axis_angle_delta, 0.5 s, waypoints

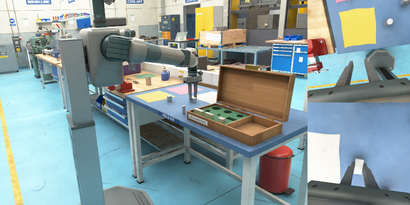R 701 127 36, 0 0 -100, -100 1 0, 30. L 360 440 248, 0 0 -100, 15 -99 0, 41. Base. Camera -264 -1387 566, 38 88 -30, 91 -41 -5

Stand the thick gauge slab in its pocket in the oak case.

right position: -0.7 -1.1 8.0; rotation: -0.03 -0.24 0.97 0.6; gripper: 1.9
left position: 0.0 0.0 0.0
base: 0.0 0.0 0.0
